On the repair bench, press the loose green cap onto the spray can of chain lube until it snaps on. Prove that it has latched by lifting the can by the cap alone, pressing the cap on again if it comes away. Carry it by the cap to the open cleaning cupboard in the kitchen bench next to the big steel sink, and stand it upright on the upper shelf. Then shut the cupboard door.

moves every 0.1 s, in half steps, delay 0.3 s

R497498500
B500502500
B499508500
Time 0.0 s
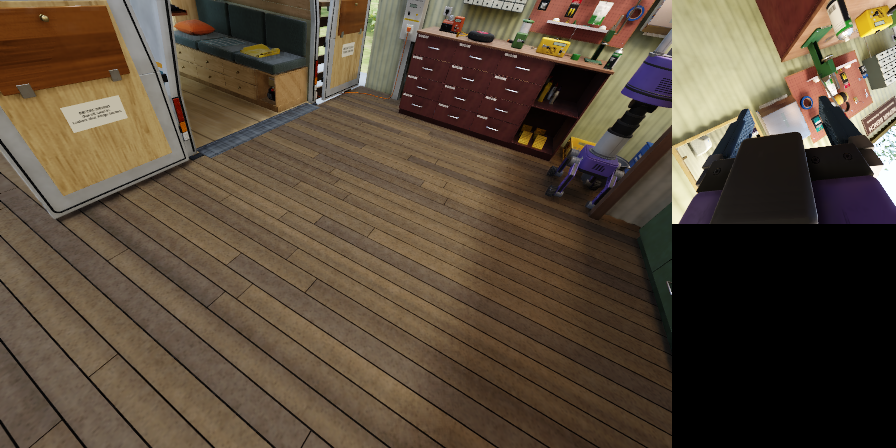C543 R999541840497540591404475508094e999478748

B499517500
B498526500
B497534500
R490494503 B497542500
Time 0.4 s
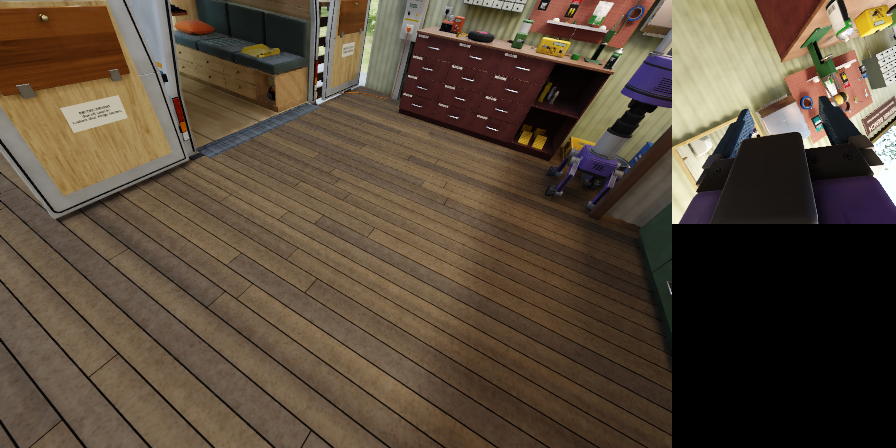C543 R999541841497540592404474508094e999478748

B496548500
B495554500
B495558500
B495562500
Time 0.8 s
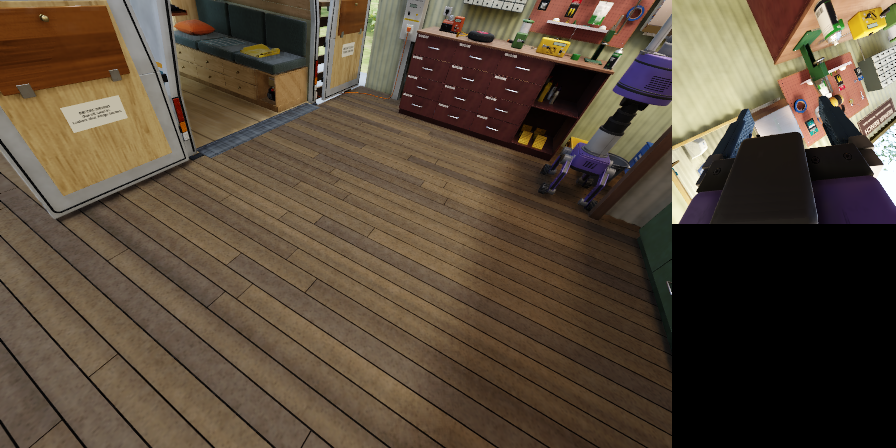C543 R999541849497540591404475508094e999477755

B495565501
B495569501
B495570501
B494570500
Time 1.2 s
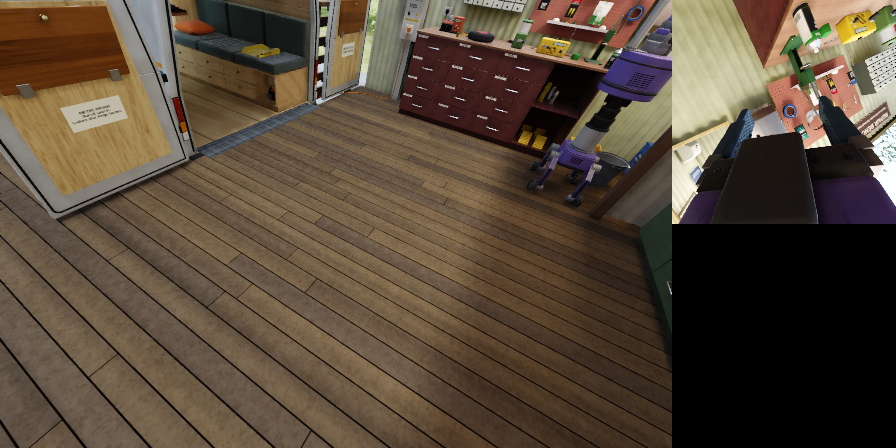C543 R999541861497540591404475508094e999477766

B494569500
B495568501
B495565501
B495561500
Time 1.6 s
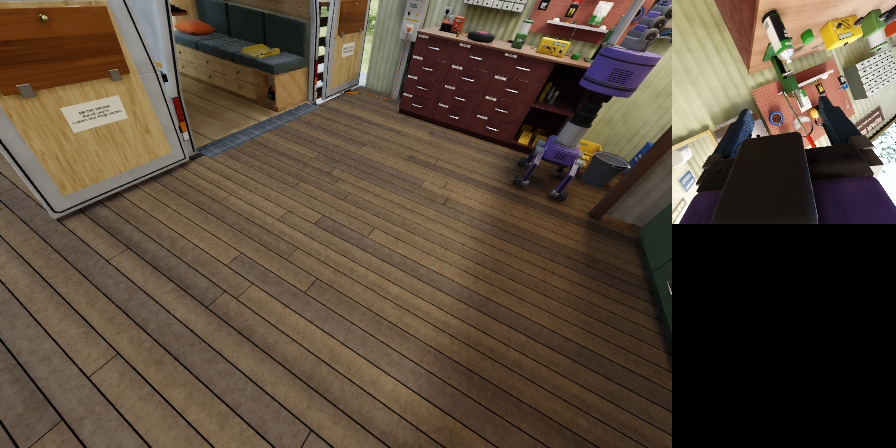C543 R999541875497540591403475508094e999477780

B495556500
B496551500
B497545500
B497538500
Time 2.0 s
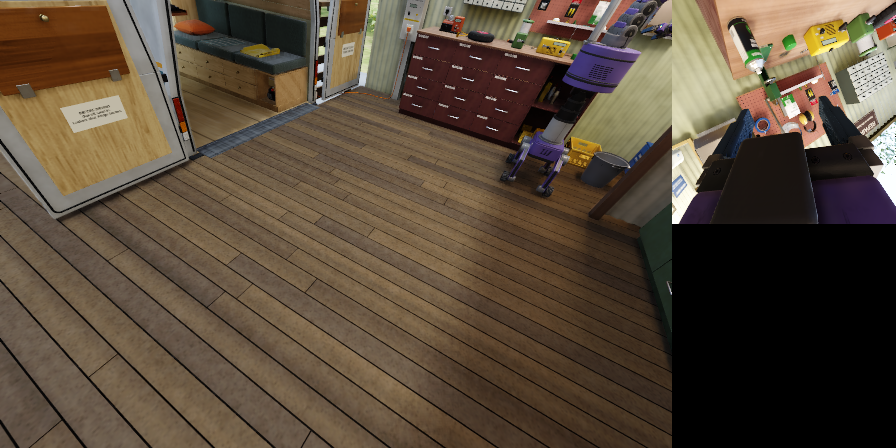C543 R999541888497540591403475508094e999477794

B497530500
B498522500
B499513500
hold
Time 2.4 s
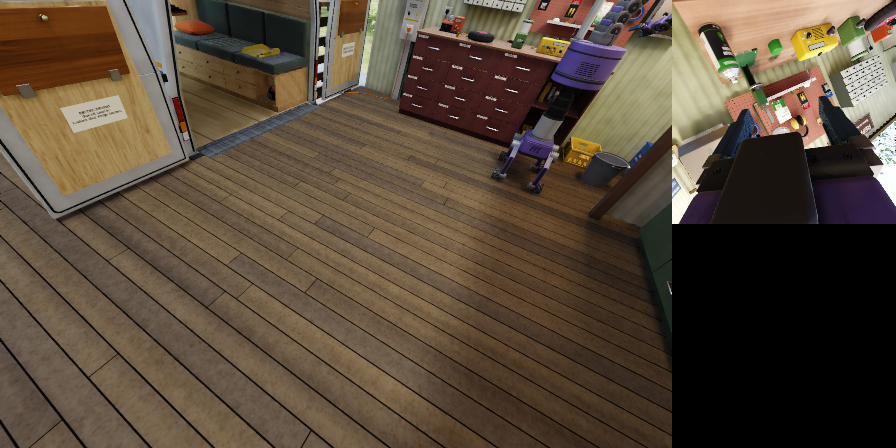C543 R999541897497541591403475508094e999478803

hold
hold
hold
hold
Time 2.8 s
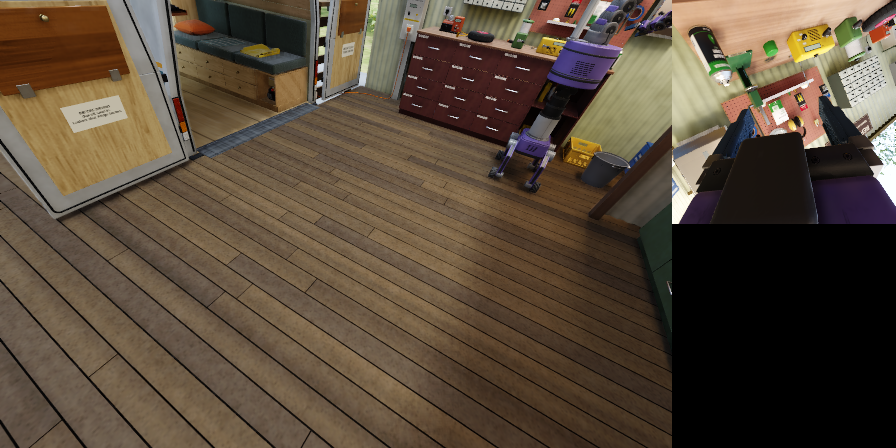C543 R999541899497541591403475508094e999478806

hold
hold
hold
hold
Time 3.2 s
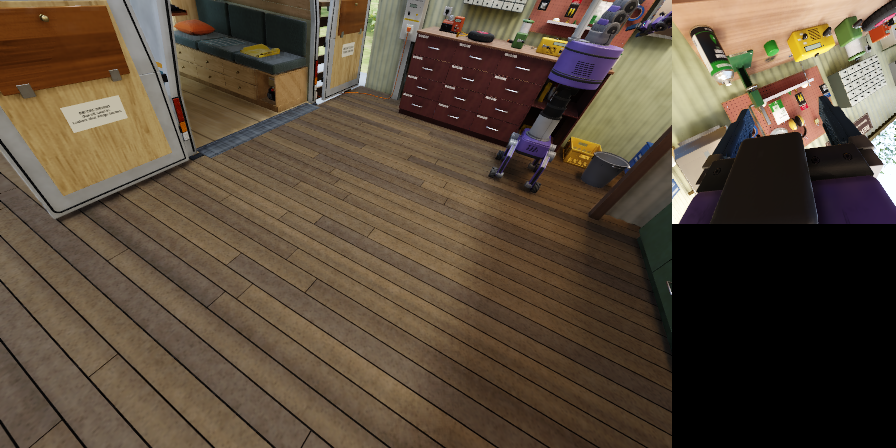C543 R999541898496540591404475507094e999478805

hold
R498504520497492487500
R498510540496482475500
R498514550495478471500
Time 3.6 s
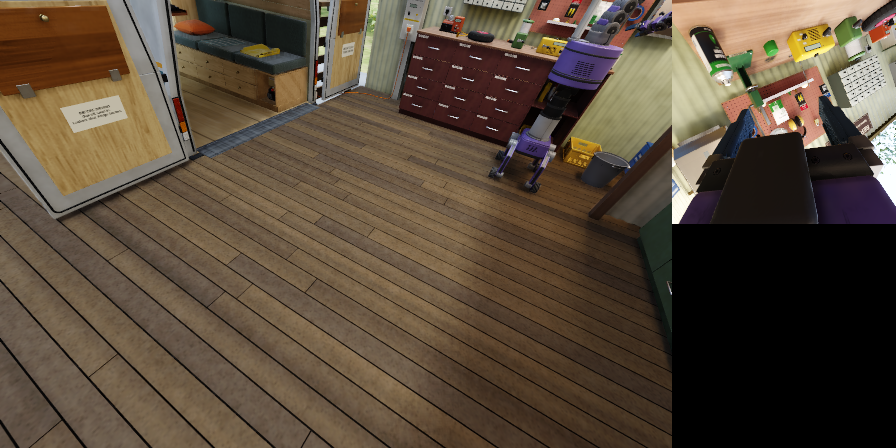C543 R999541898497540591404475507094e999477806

R500514548494478469500
R500512548494480469500
R502512547494480469500
R500512546494480469500
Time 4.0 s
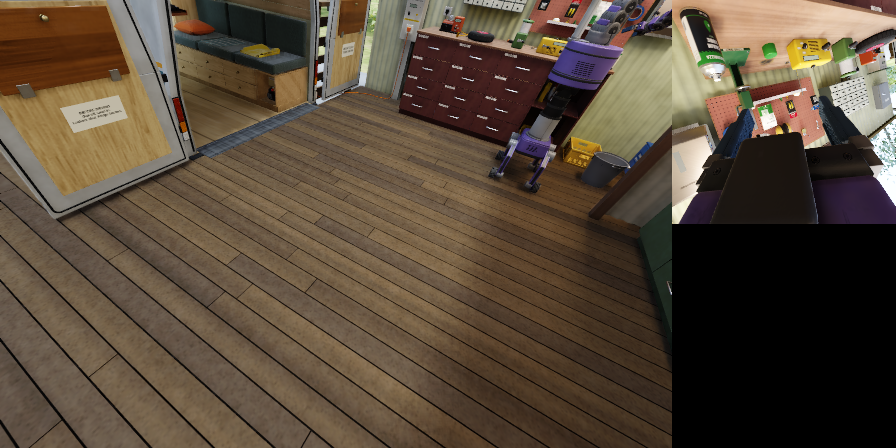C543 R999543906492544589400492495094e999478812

R499514547494478469500
R497514548494478469500
R499514547495480468500
R500512546496480470500
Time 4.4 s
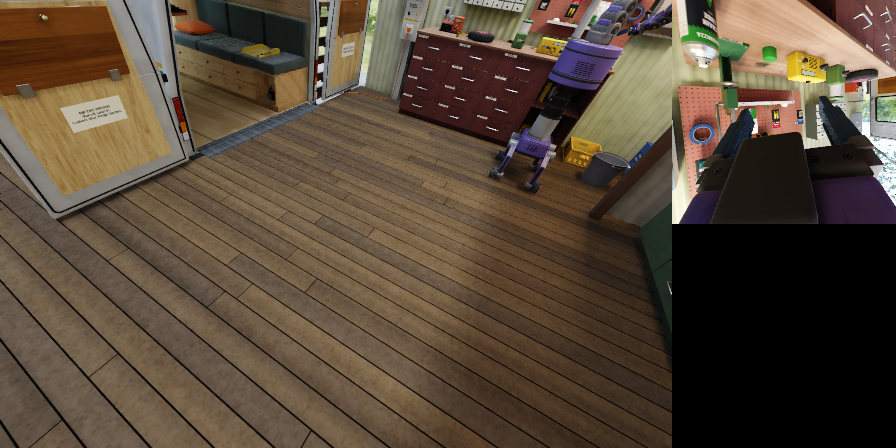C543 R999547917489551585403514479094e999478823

R502512544495480471500
R502514547494480469500
R500514548494480469500
R499512547494478469500
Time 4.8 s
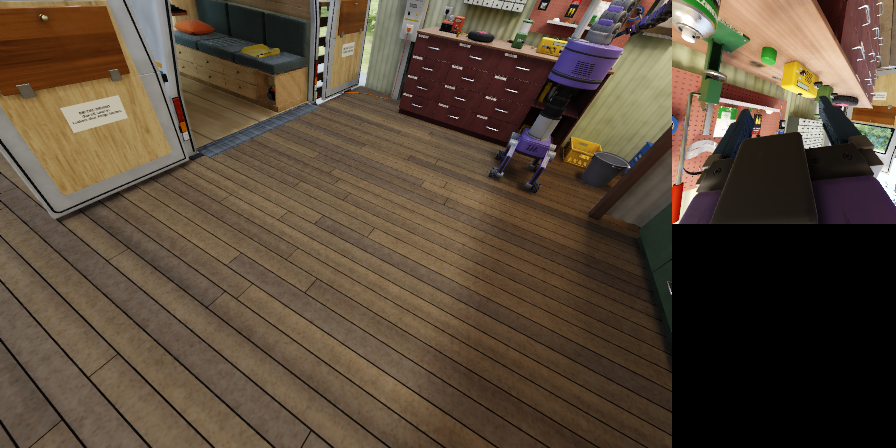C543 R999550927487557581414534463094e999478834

R500512546494478469500
R500514546495480468500
R503514546495480468500
R503512546494480469500
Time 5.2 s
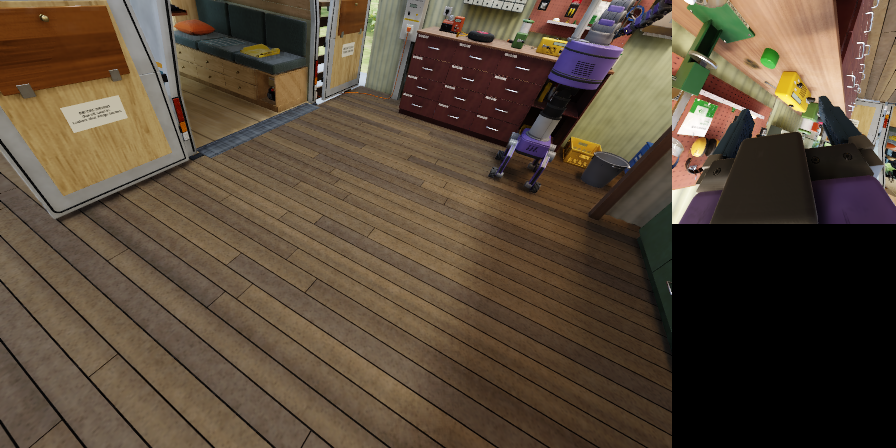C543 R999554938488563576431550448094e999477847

R502512547495480471500
R499512547495478471500
R500512546494478469500
R501514543495480468500
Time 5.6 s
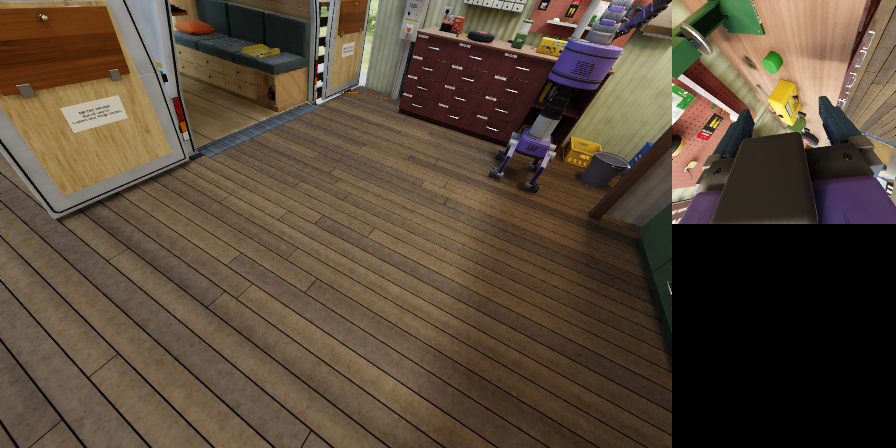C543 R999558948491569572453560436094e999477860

R501514543495480468500
R499516541494480469500
R495520542495480471500
R493522539495480471500
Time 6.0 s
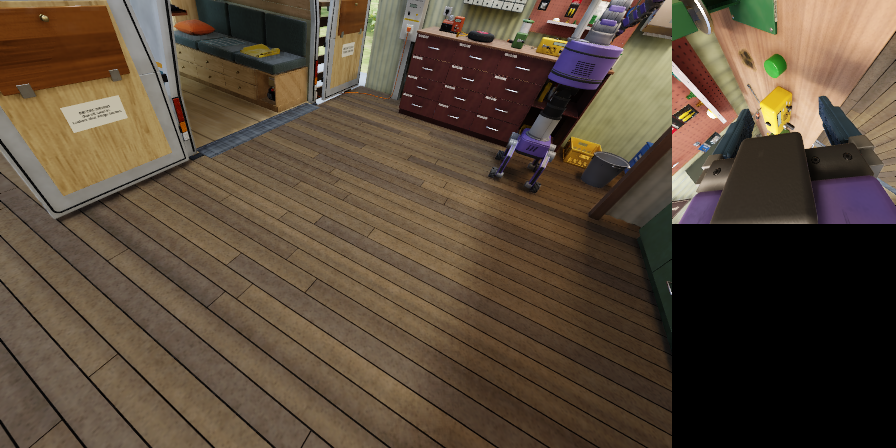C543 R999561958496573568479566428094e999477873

R494520538495478468500
R494520538495478468500
R494522538494480469494
R493522536494480469500
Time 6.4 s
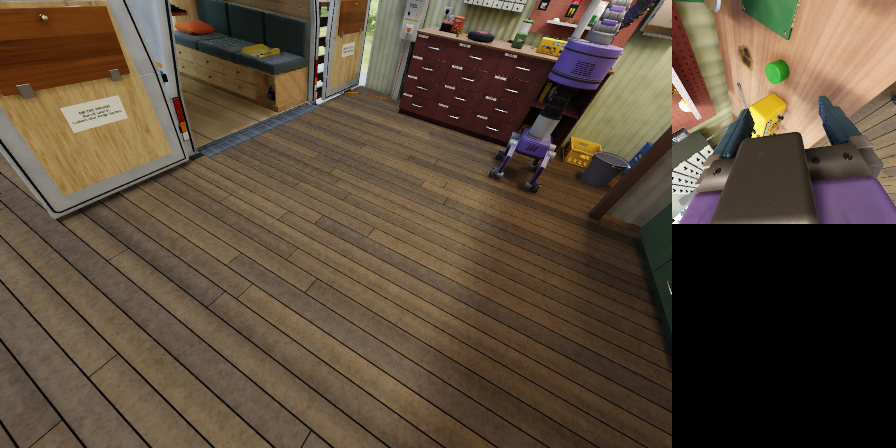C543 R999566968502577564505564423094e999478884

R492524535494478469500
R490526533495478471500
R490526533495480468500
R489526531495480468500
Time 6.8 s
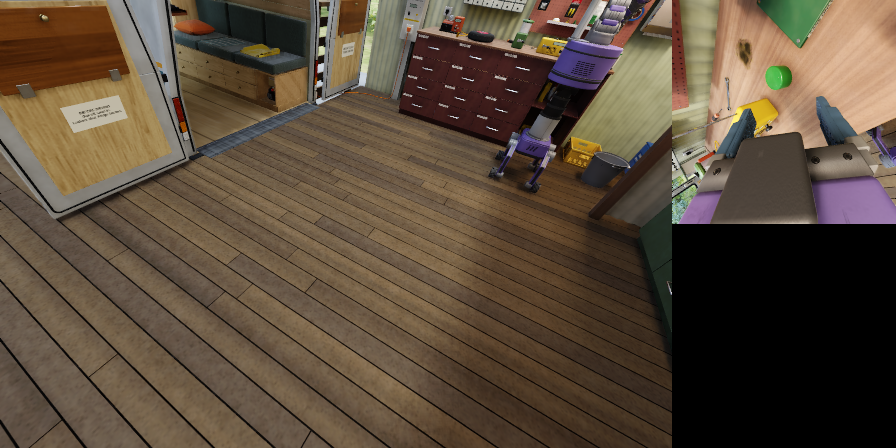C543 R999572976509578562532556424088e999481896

R488528530495478468500
R488530530495478471500
R487532528495480471500
R484532528494480469500
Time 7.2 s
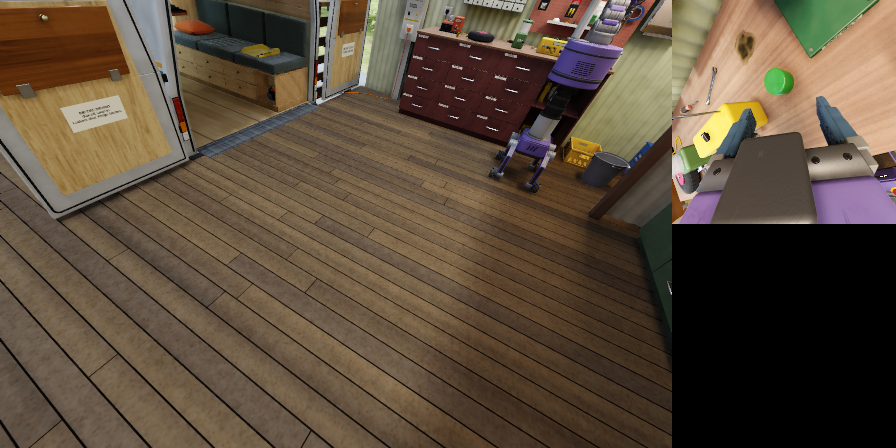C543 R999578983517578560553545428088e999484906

R483532526494478469500
R483534524495478471500
R484534525496478470500
R484534525495480471500
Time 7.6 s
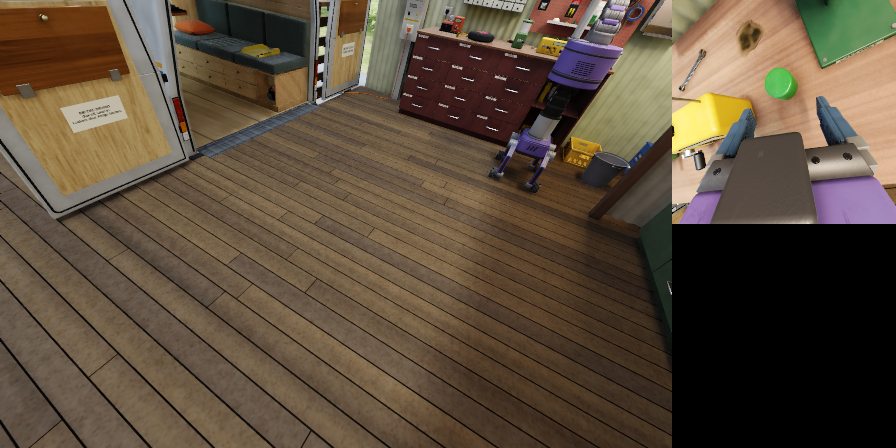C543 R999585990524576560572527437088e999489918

R483530524496482472500
R489518511496488482500
hold
R500494497
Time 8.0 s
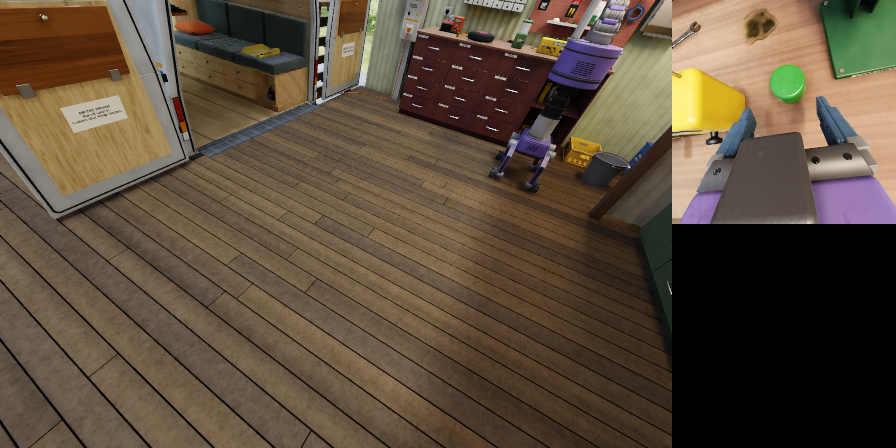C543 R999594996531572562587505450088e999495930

hold
R503500500501500502494
R516508513
R528516526502500499500
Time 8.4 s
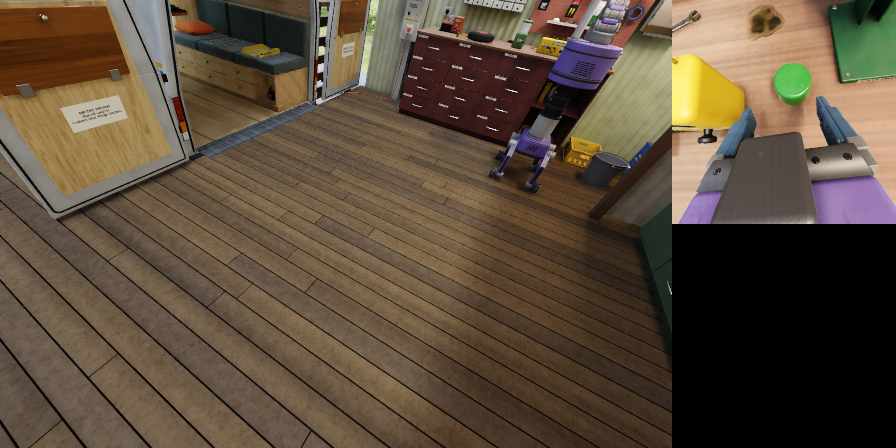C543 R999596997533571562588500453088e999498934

R539524536
R538530539
R534530537
R526526530
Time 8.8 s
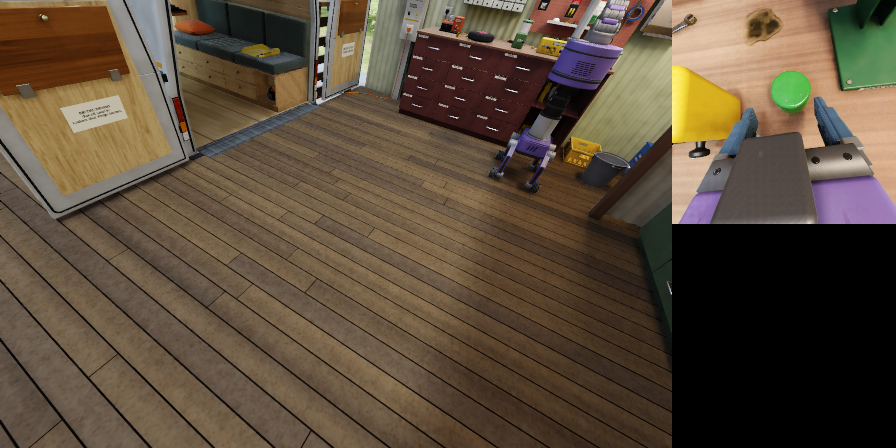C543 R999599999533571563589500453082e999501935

R517522522
R511514517503502500500
R502508509
R500502500500500500500
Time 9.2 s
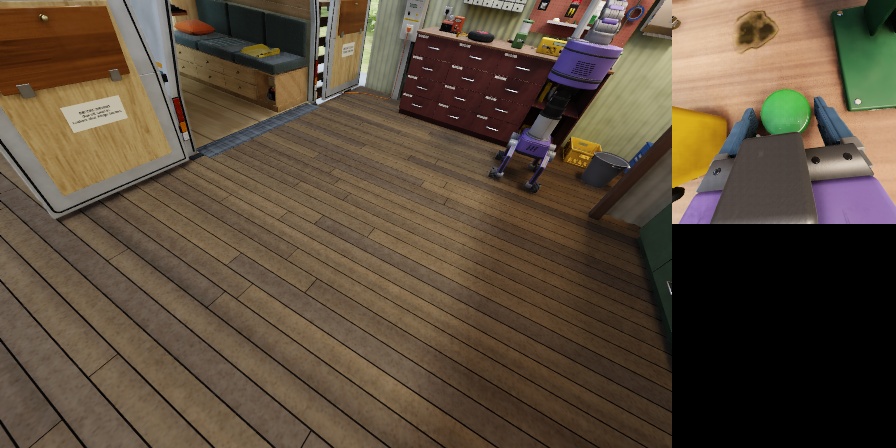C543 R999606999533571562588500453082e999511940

hold
R499498496500500500495
hold
R498498497500500500495
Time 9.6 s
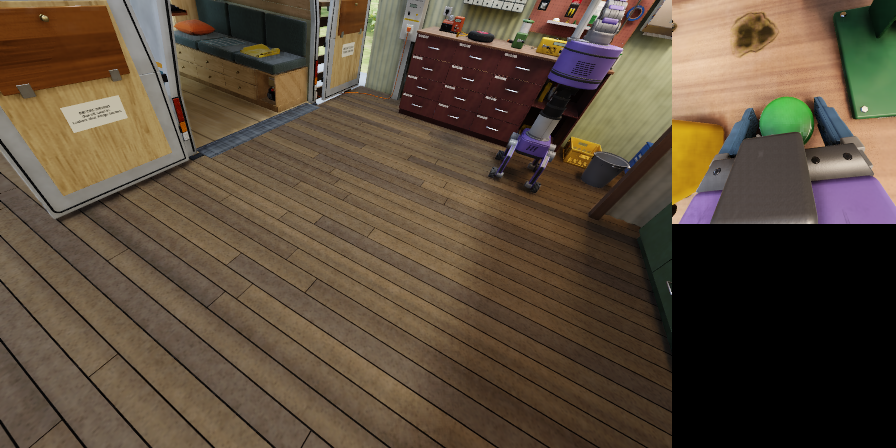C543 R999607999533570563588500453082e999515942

R499496498500500500495
R499496498500500500495
R499498496500500500495
R499498496500500500495
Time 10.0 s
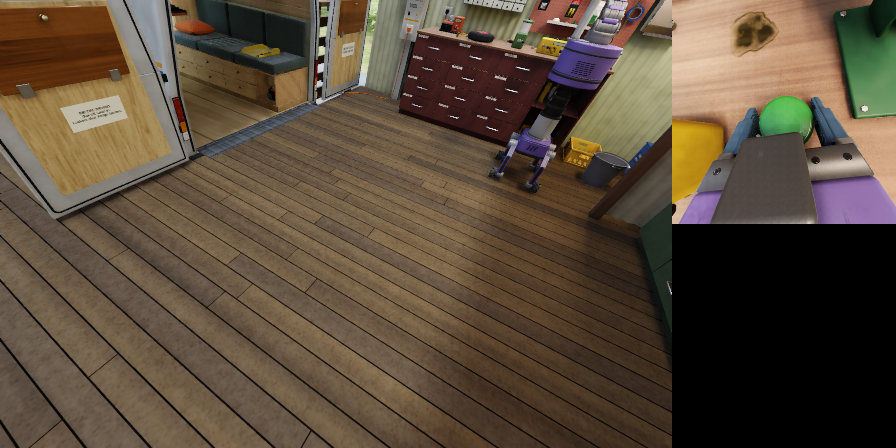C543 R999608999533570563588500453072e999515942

R500498497500500500495
hold
R499496498500500500495
R498496497500500500504
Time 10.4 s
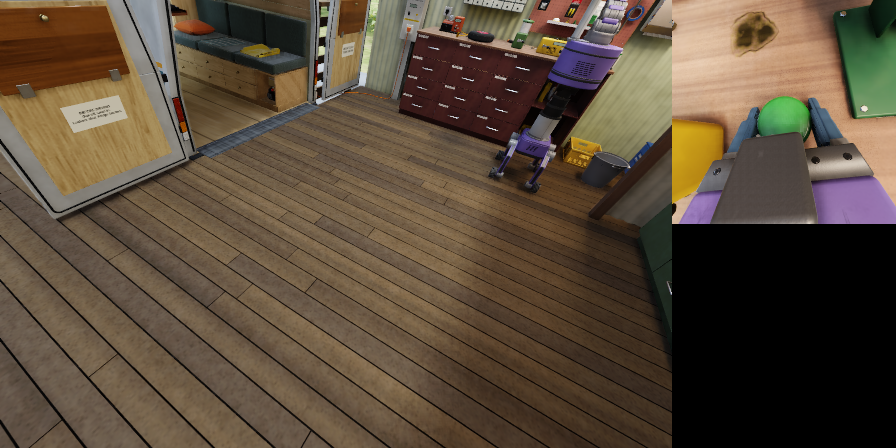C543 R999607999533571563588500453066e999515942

hold
hold
hold
hold
hold
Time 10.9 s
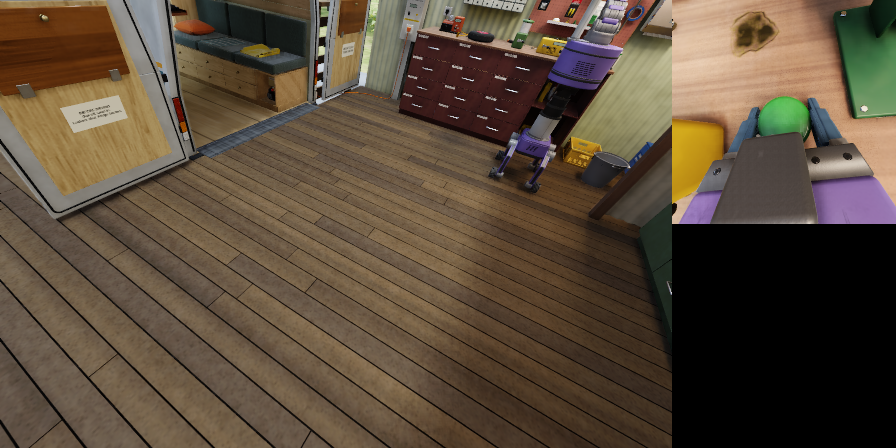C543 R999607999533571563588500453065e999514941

R499496496
R499494496
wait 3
R499474486
R499448473500502500500
R497424461
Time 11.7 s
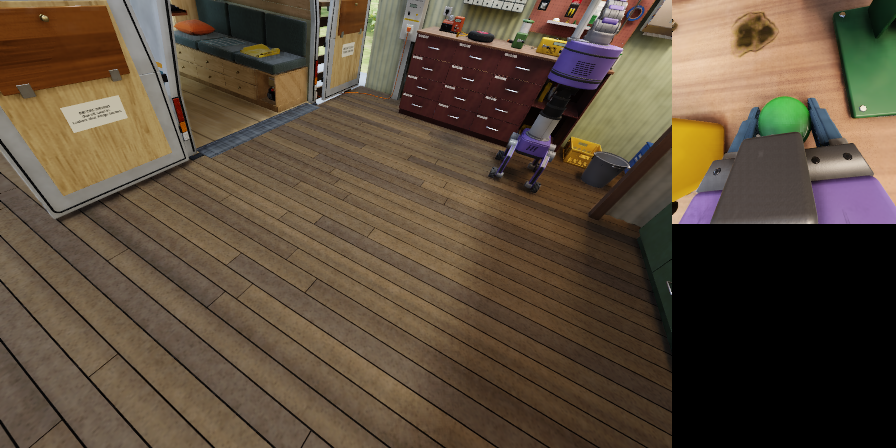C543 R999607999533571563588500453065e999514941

R499406457500502500500
R499402450500504500500
R502398450
R508404443500502500500
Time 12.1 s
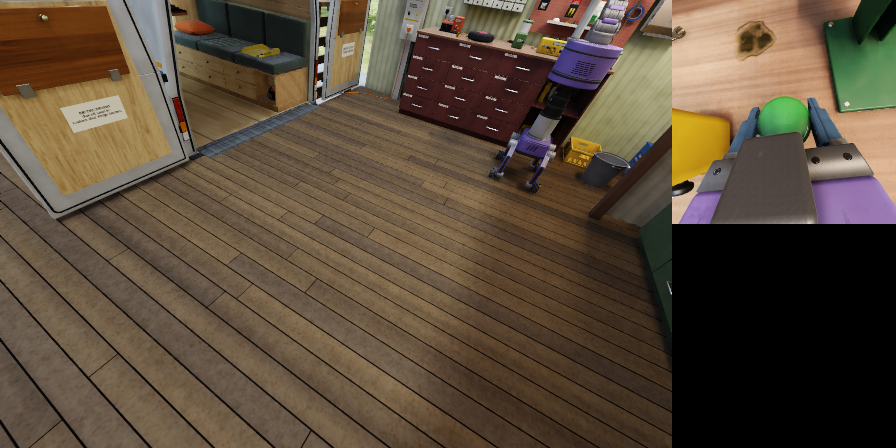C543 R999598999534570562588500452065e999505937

R518410435500504500500
R529426424500506500500
R543442415500508500500
R553464409498510501500
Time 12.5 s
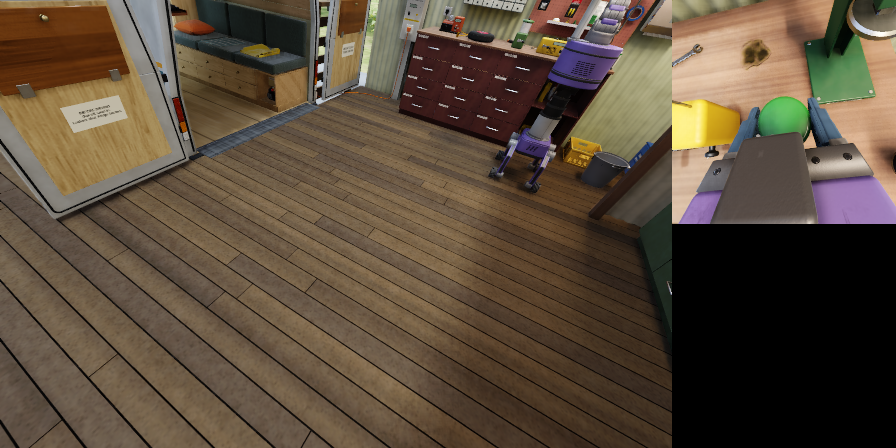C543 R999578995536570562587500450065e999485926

R561480406500510500500
R564488406500510500500
R564492406500510500500
R559494410500510500500
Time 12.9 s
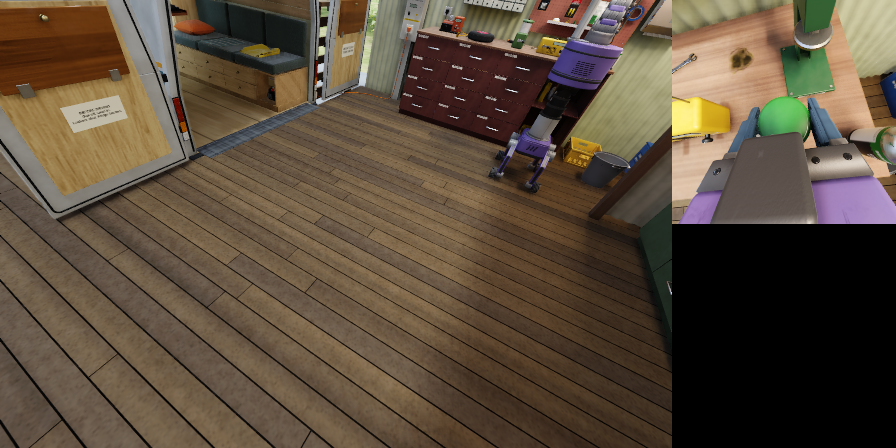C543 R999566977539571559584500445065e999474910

R555496415500510500500
R547496427499508498500
R540494438499508498500
R532494450500506500500
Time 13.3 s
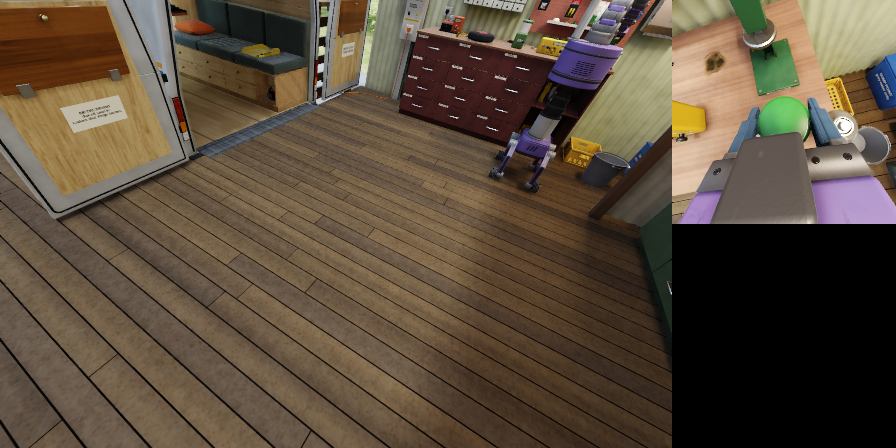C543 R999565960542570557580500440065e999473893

R523496461500504500500
R513496477
hold
hold
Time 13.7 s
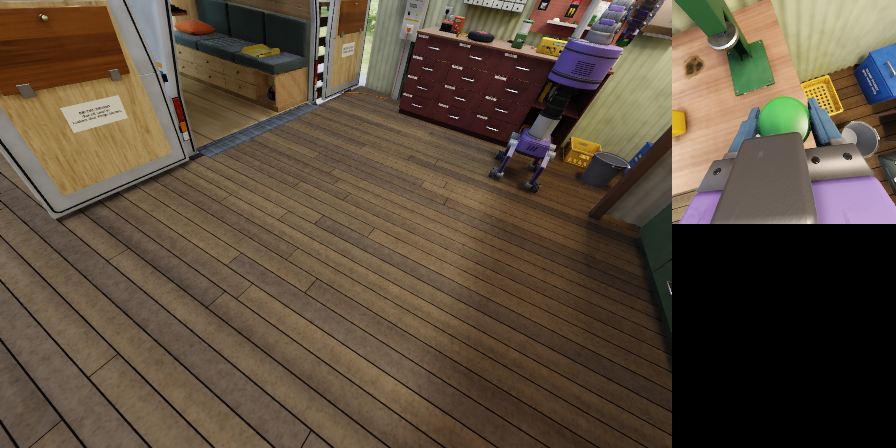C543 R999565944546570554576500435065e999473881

hold
hold
hold
R496496501
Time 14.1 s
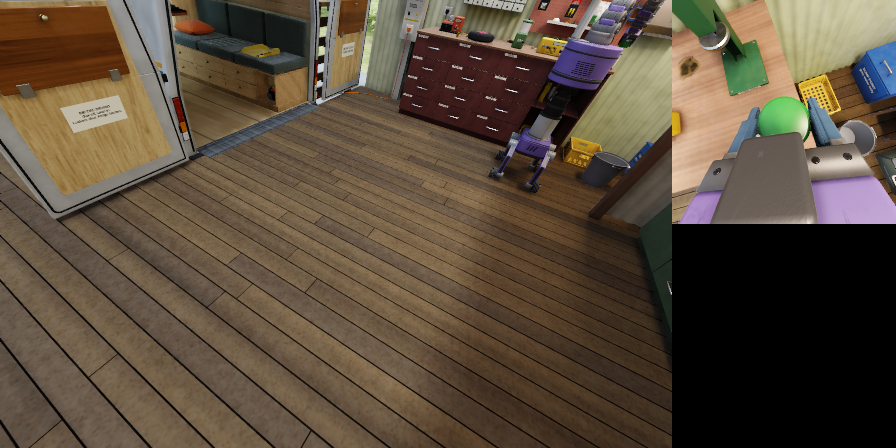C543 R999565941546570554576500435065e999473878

R494494502
hold
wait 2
R505510506500500500490
R511522514498500501500
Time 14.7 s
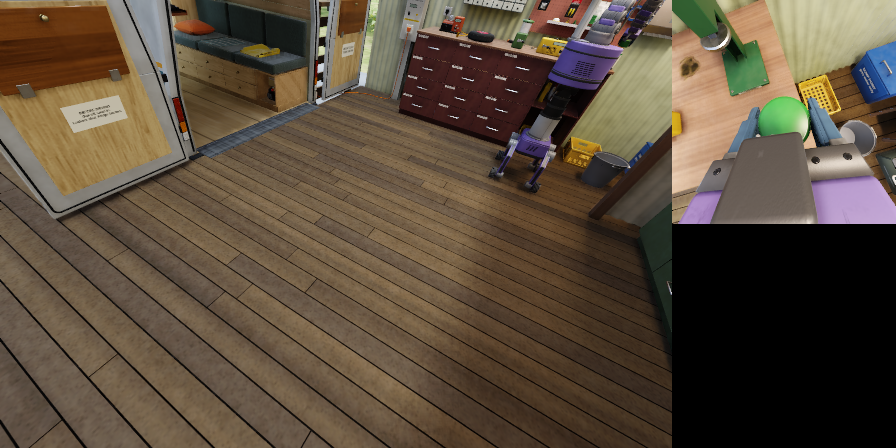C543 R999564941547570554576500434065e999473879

R511530514
R507532509
R502528503
R498522501
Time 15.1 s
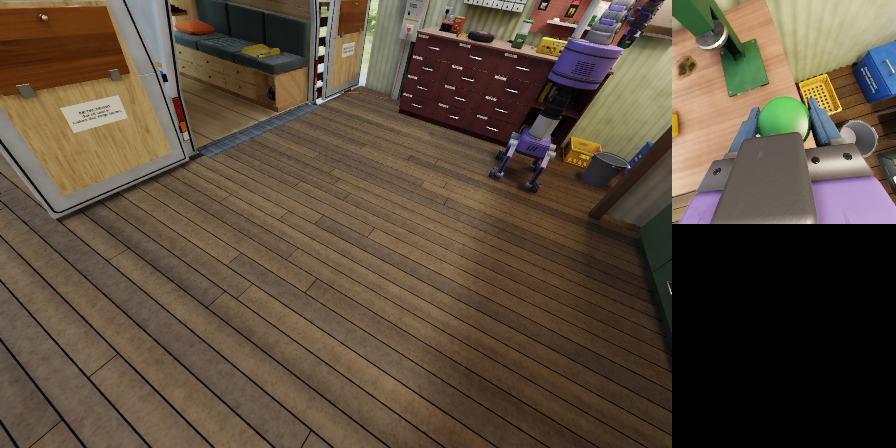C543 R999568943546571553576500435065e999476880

R496516501
R496512501
R497510500
R497514500
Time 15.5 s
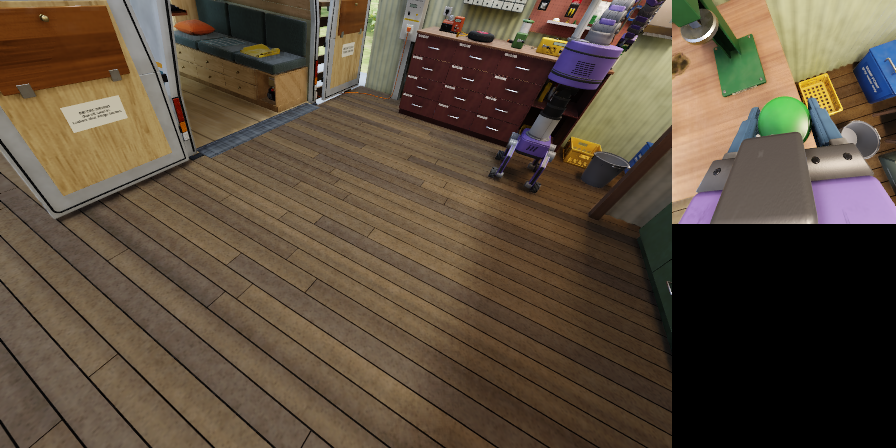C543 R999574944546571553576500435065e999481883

R498518501
R498520501
R497522502
hold
